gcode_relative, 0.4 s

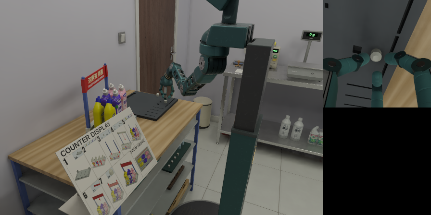R 502 -403 65, 0 0 -100, -98 22 0, 30, tips 0 -23 153, 20 11 152, -20 12 153. Base. Camera -205 1092 718, 41 -82 -41, -89 -45 2

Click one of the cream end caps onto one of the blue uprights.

G91 G1 X1.1 Y0.6 Z-26.2 A0.0 B0.0 C0.0 S29.7
